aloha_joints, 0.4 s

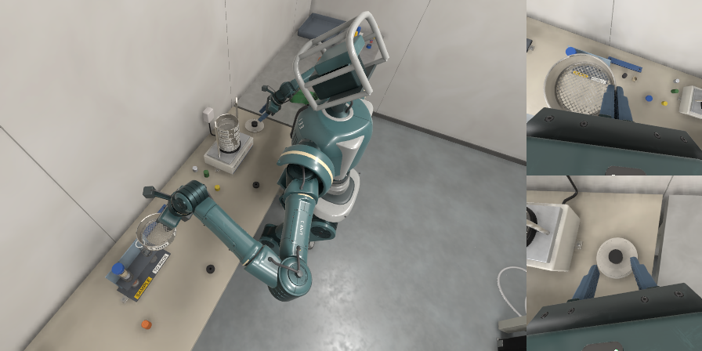R joints 80 80 -112 124 -137 36 46, 423 -296 88, 53 21 -82, 35 -94 -2, 56. L joints 84 108 -64 120 -90 74 19, 370 493 344, 56 6 -83, 9 -100 -1, 3. Torso joints 395. Base. Camera -27 731 1085, 22 -55 -81, -90 -43 4
[1.470, 1.891, -1.121, 2.095, -1.565, 1.297, 0.331, 0.03, 1.403, 1.395, -1.958, 2.162, -2.384, 0.630, 0.802, 0.51, 0.395, 0.000, 0.000, 0.000]

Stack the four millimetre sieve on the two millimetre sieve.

[1.471, 1.679, -0.952, 2.238, -1.578, 1.474, 0.583, 0.00, 1.403, 1.395, -1.958, 2.161, -2.383, 0.629, 0.802, 0.51, 0.395, 0.000, 0.000, 0.000]
